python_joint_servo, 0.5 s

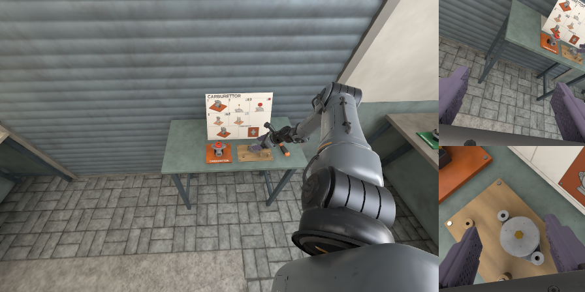R joints 4 92 -90 74 38 11 -75, 245 -734 85, 65 -6 -76, -9 -100 0, 72. L joints 75 65 -53 97 -66 33 -100, 546 244 499, 24 -82 -53, -85 -44 30, 94. Torso joints 617. Base. Head -65 52. Camera 191 -68 863, 26 -56 -79, -91 -42 0
right.servo_j([0.073, 1.600, -1.579, 1.289, 0.659, 0.187, -1.310])
right.gripper.move(0.072)
left.servo_j([1.301, 1.137, -0.933, 1.686, -1.144, 0.582, -1.741])
left.gripper.move(0.094)
torso.move(0.617)
base.move(0.000, 0.000, 0.000)
head.move(-1.140, 0.908)

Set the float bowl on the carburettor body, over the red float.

right.servo_j([0.053, 1.567, -1.599, 1.221, 0.708, 0.223, -1.296])
head.move(-1.138, 0.908)
